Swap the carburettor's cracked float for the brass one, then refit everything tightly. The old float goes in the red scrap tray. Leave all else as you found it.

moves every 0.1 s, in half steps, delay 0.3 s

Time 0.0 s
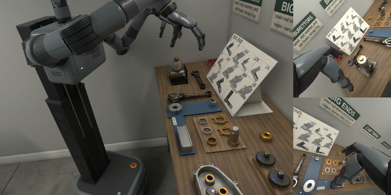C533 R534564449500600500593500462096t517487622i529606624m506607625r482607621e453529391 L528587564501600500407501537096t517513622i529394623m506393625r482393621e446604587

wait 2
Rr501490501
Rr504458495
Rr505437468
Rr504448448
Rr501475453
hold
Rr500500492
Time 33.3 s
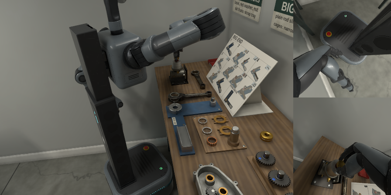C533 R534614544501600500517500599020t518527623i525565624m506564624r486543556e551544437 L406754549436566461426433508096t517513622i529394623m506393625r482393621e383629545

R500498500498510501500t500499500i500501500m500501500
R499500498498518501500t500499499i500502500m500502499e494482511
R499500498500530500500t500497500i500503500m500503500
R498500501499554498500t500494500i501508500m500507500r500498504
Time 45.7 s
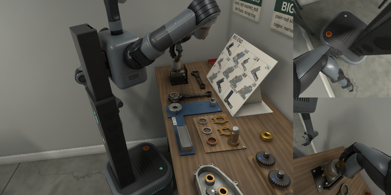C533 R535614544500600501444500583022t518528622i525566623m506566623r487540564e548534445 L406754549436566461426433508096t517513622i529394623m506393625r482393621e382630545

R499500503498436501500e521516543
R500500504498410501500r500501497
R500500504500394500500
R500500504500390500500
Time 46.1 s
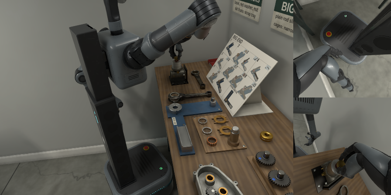C533 R535614544500600501435500576021t517528623i525566624m506565623r487540561e550535446 L406754549436566461426433508096t517513622i529394623m506393625r482393621e382630545

R499500503500390500500r500501499e508512598
R499500503498388501500
R501498504498388501500
R501498502500388500500
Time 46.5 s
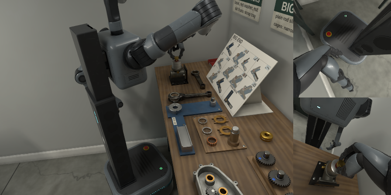C533 R535614544500600501401500515021t518528623i525566624m506565623r487541558e555540462 L406754549436566461426433508096t517513622i529394623m506393625r482393621e382630545

R501498502499388498500e474494572
R501498502499388498500
R500498500499388498500t502518494i499490497r500501499
R502498499500390500500t502519494i499489497e475476529
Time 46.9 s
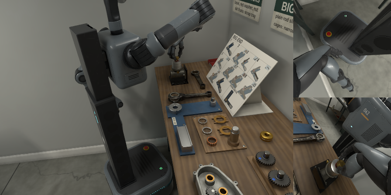C533 R535614544500600501422500438021t518529623i525567624m506566624r487542557e554542481 L406754549436566461426433508096t517513622i529394623m506393625r482393621e383630545

R502498499497390499500t502521493m500490496
R502498499499390498500e465452505
R502498499500392500500e468448489
R503498497500392500500
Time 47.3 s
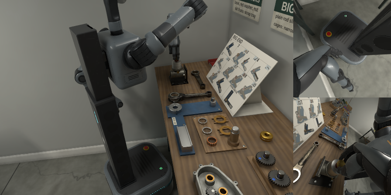C533 R535614544500600501492501400021t517529623i525567624m506566624r486543556e548539491 L406754549436566461426433508096t517513622i529394623m506393625r482393621e382630545

R504498499500392500500
R504498499500390500500e503474443
R504498499500390500500e516490425
R502498499500390500500
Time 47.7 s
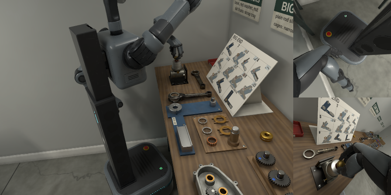C533 R534614544500600500567500426021t516528623i525566624m506566624r486543556e543530489 L406754549436566461426433508096t517513622i529394623m506393625r482393621e382630545

R502498499499392503500t504523492
R501498497499392503500
R501498497501392502500e516530376
R501500497501394502500
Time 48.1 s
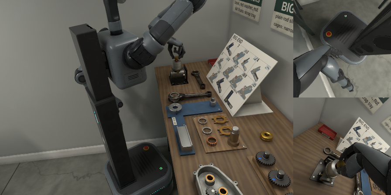C533 R534614544500600500600500499021t516528623i525566624m506566623r486543556e546528474 L406754549436566461426433508096t517513622i529394623m506393625r482393621e382630545

R502500499501400502500
R500500500501410504500
R500500500501420504500
R503488501503444503500e500528461
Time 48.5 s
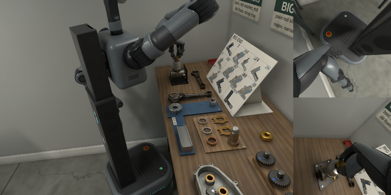C533 R534613544501600499570500571021t517529623i525566624m506566624r486543556e549533450 L406754549436566461426433508096t517513622i529394623m506393625r482393621e382630545

R503474501503478503500
R505470509501504502500
R512476519501514502500t503514496i499493498m500494498
R528492532501518502500t503516495i499492497m500493497
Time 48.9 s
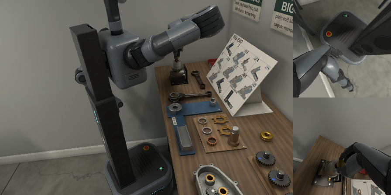C533 R535613543501600500520500598021t517529623i525566624m506566624r486543556e550542437 L406754549436566461426433508096t517513622i529394623m506393625r482393621e382630545

R542510546500518500500t503519494i499490497m500492497
R552528557500518500500t502521493i499488497m500491497
R557540564500518500500e520504574
R558548566500518500500m500491496e518508579
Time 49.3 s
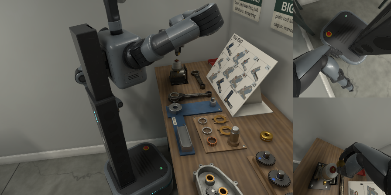C533 R538608547500600501527499596021t518529623i525567624m506566624r486543556e550541439 L406754549436566461426433508096t517513622i529394623m506393625r482393621e383630545

R556552566502518499500
R555558564502518499500
R556562560502518499500
R553564559501516497500
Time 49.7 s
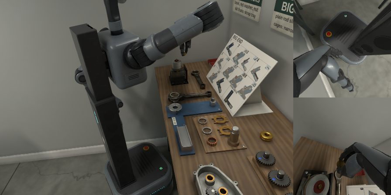C533 R549616560500600500539500592021t518529623i525567624m506566624r486543556e555542454 L406754549436566461426433508096t517513622i529394623m506393625r482393621e382630545

R550568556499516498500
R543570550500518500500
R535568540502518499500
R524562527502518499500e495528549
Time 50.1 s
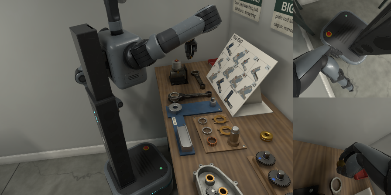C533 R561629573500600500550500586021t518529623i525567624m506566623r486543556e558548470 L406754549436566461426433508096t517513622i529394623m506393625r482393621e382630545

R512554515502518499500
R507542506501514497500
R502530499501508497500
R499518498502504499500
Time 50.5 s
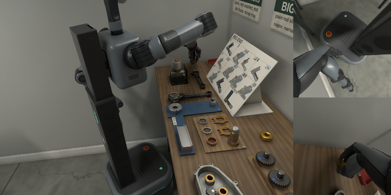C533 R569643582499600499561501579021t518529623i525567624m506566623r486543556e559557483 L406754549436566461426433508096t517513622i529394623m506393625r482393621e382630545

hold
hold
hold
Rt501515496i499492498m500494498
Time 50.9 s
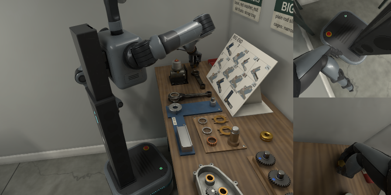C533 R570650583500600501567499574021t518529623i525567624m506566623r486543556e558559487 L406754549436566461426433508096t517513622i529394623m506393625r482393621e382630545

R500502500498500501500t500504499i500498499m500498499
R500500500t500499500i500501500m500501500
Rt500499500i500502500m500501500
R498498501t501499500i500502500m500502500
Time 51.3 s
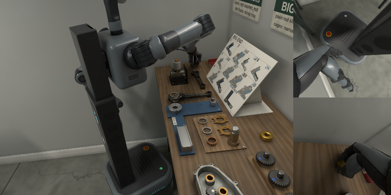C533 R570650583500600501567499574021t517529623i525567624m506566623r486543556e558559487 L406754549436566461426433508096t517513622i529394623m506393625r482393621e382630545

R498494501t501498500i500503500m500502500
R500482500500502500500t500493500i501506500m500507500r500499502
R499466498500508500500t500487500i501511500m500512501r500499505
R495444493500514500500t499483500i501515500m500517501r500499505
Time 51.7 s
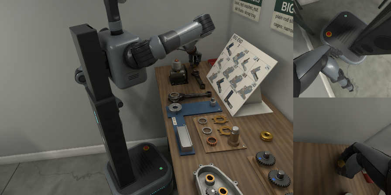C533 R570650583500600500567500574026t517526623i526569624m506568623r486543556e558559487 L406754549436566461426433508096t517513622i529394623m506393625r482393621e382630545

R491428488500518500500t499484500i501514500m500515501r500499505
R480420476500520500500m500509500r500499505
R466418462500522500500r500499505
R454424449499522498500
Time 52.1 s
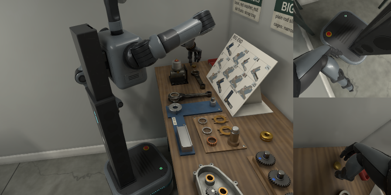C533 R569641582500600500572500569054t517512623i527582624m506583624r487542561e557555486 L406754549436566461426433508096t517513622i529394623m506393625r482393621e382630545

R450432442498520501500
R446440437498520501500e478444461
R442446434498522501500
R439454431498522501500
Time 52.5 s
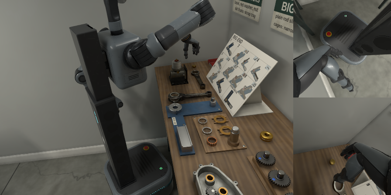C533 R561624573501600501582499557067t516505623i527588624m506589624r487540566e555543479 L406754549436566461426433508096t517513622i529394623m506393625r482393621e382630545

R439460431498520501500
R442468433498520501500
R443476436498522501500
R450490444498522501500e480474488
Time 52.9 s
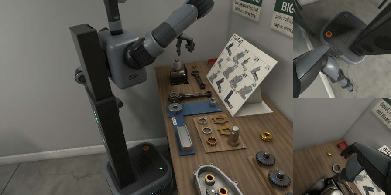C533 R548613560500600501590499543067t516504623i527588624m506589624r487540566e550532470 L406754549436566461426433508096t517513622i529394623m506393625r482393621e382630545

R459504456498520501500e483480500
R474524472498520501500
R488542485498520501500
R496550495498518501500
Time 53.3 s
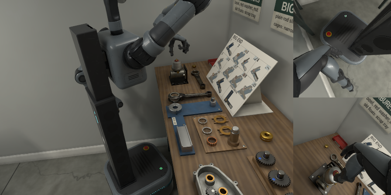C533 R537609547500600501596499529067t516504623i527588624m506589624r487540566e546526465 L406754549436566461426433508096t517513622i529394623m506393625r482393621e382630545

R499550498500512500500
R500538500500506500500
R499526498
R500512500
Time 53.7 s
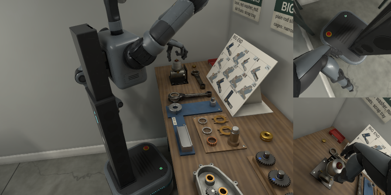C533 R534618544500600500599500516067t516504623i527588624m506589624r487540566e546526471 L406754549436566461426433508096t517513622i529394623m506393625r482393621e382630545

hold
hold
hold
hold
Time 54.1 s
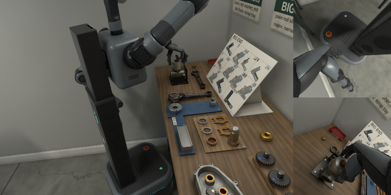C533 R534623544500600500599500514067t516504623i527588624m506589624r487540566e547529475 L406754549436566461426433508096t517513622i529394623m506393625r482393621e382630545

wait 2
Rt500507500i499494500m500495500
hold
Rt500507500i499494500m500495500
Rt500505500i499494500m500495500
Rt500505500m500495500
Rt500499500i500499500m500495500
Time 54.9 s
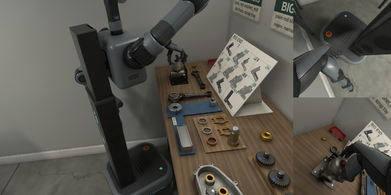C533 R534622544500600500599500514059t516509623i527584624m506585624r487540566e547529475 L406754549436566461426433508096t517513622i529394623m506393625r482393621e382630545

Rt501503500i500499500m500499500
Rt501511500i500495500m500497500r500500498
Rt502520498i499491499m500494498r500500497
Rt501521497i499490499m500491498
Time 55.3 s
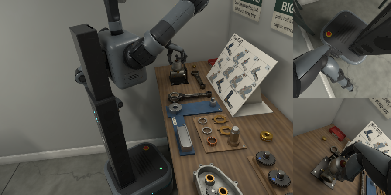C533 R534622544500600500599500514054t516510623i527581625m506581625r487540566e547529475 L406754549436566461426433508096t517513622i529394623m506393625r482393621e382630545

R500492500t501521497i499488499m500490498r500500497
R500476500m500490498r500500497
R500454500t502520497
R500436500r500500497
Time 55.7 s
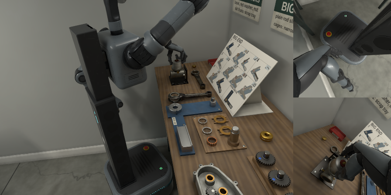C533 R534622544500600500599500514050t516513623i527580625m506581624r487540564e547529475 L406754549436566461426433508096t517513622i529394623m506393625r482393621e382630545

R500430500
R501432502e484478470
R500446511r500501498e484482487
R499468524
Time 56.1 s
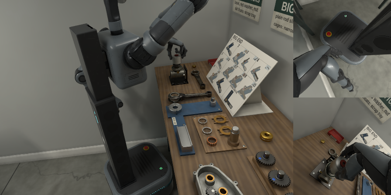C533 R534612544500600500599500514050t516513623i527580625m506580624r487541560e545526470 L406754549436566461426433508096t517513622i529394623m506393625r482393621e382630545

R497494542
R497518559r500501499
R496540568
R494558573
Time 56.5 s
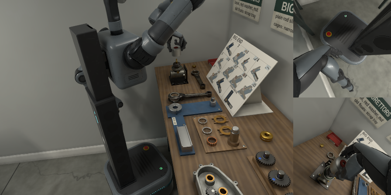C533 R534602547500600500599500514050t516513623i527580625m506580624r487541558e542522467 L406754549436566461426433508096t517513622i529394623m506393625r482393621e382630545

R494570573
R495576571
R495578564e487542582
R495582560
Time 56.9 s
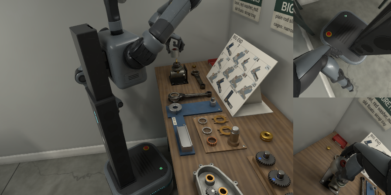C533 R533612562500600500599500514050t516513624i527580625m506580624r487542557e542526483 L406754549436566461426433508096t517513622i529394623m506393625r482393621e382630545

R496582551
R498578539
R498570529
R499560513
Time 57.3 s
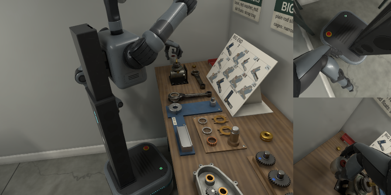C533 R532629576500600499599500514050t516513624i527580625m506580624r487542557e540535501 L406754549436566461426433508096t517513622i529394623m506393625r482393621e382629545

R500546504
R500530500
R500518500
hold
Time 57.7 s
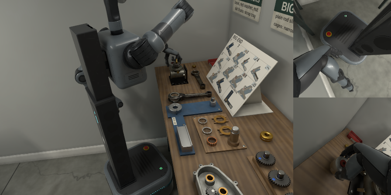C533 R532643581500600499599500514050t516513624i527580625m506580624r487542557e539546511 L406754549436566461426433508096t517513622i529394623m506393625r482393621e382630545

hold
hold
Rt502510499i500494499m500495499
R499504498t500501500i500499500m500499500
Rt500499500i500501500m500501500
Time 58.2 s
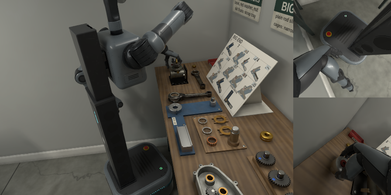C533 R532645582500600500599500514050t516513623i527580625m506580624r487542557e539548512 L406754549436566461426433508096t517513622i529394623m506393625r482393621e383630545

R499502498t500499500i500502500m500502500
R502500499t500499500i500503500m500503500
R502494499t500499500
R500480500t500499500
R499464498m500499500
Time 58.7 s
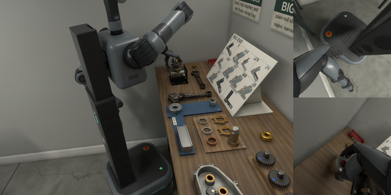C533 R532646581500600500599500514054t516511623i527581625m506582624r487542557e539548512 L406754549436566461426433508096t517513622i529394623m506393625r482393621e383630545

R500452494m500499500r500499504
R501446487t501500500m500500501r500499505
R503442469m500501500r500499505
R503444447r500499505
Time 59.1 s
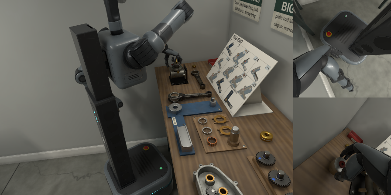C533 R532642581500600500599500514057t516510623i527583625m506584624r487542557e539546511 L406754549436566461426433508096t517513622i529394623m506393625r482393621e382630545

R505440429r500499505
R506440421
R505442419
R506446421e503458415
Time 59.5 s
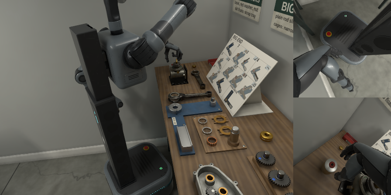C533 R533630575500600500599500514057t516510623i527583625m506584625r487541563e541537502 L406754549436566461426433508096t517513622i529394623m506393625r482393621e382630545

R505452425
R504462432
R503474443
R502488456
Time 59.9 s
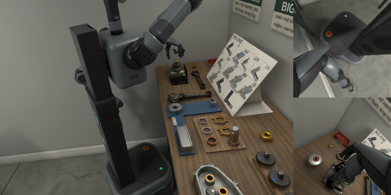C533 R533617558500600501599500514057t517510623i527583625m506584624r487540567e543527484 L406754549436566461426433508096t517513622i529394623m506393625r482393621e382630545

R501512476
R501536491
R500550500
R501550502
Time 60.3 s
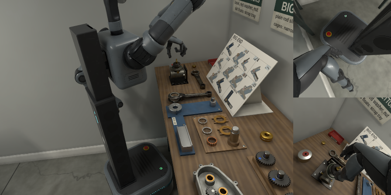C533 R534612545500600501599500514057t517510623i527583625m506584624r487540567e544524470 L406754549436566461426433508096t517513622i529394623m506393625r482393621e382630545

R500538500
R499524498
R499512498
R500504500
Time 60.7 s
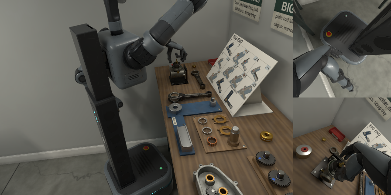C533 R534621544500600500599500514057t517510623i527583625m506584624r487540567e546527474 L406754549436566461426433508096t517513622i529394623m506393625r482393621e382630545

hold
hold
Rt500503500i500497500m500497500
Rt500505500i500495500m500495500
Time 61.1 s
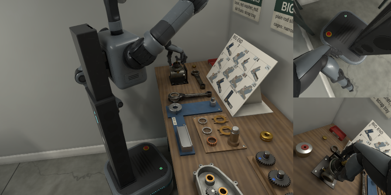C533 R534624544500600500599500514057t517510623i527583625m506584624r487540567e546528476 L406754549436566461426433508096t517513622i529394623m506393625r482393621e382630545

Rt500505500
Rt500505500i500495500m500495500
Rt500504500i500495500m500495500
Rt500504500i500495500m500495500
Rt500504500i500495500m500495500
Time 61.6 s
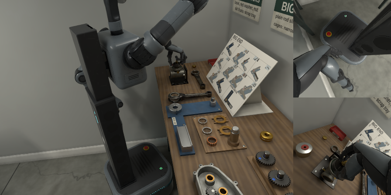C533 R534624544500600500599500514048t517514624i526579625m506579624r487540567e546528476 L406754549436566461426433508096t517513622i529394623m506393625r482393621e382630545

Rt500499500i500495500m500495500
Rt500503500i500498500m500499500
Rt501509499i500496499m500497499r500500498
Rt501516497i500494498m500495498r500500497
Rt501516497m500493498
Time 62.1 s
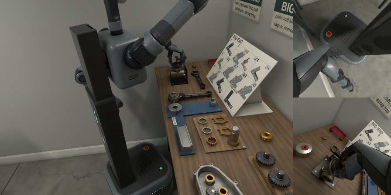C533 R534624544500600500599500514041t517516624i526573625m506574625r487540567e546528476 L406754549436566461426433508096t517513622i529394623m506393625r482393621e382630545

R500496500t501516497i499491499m500491498r500500497
R500482500r500500497
R500464500e490482480
R500444500500502500500r500500497e486476469
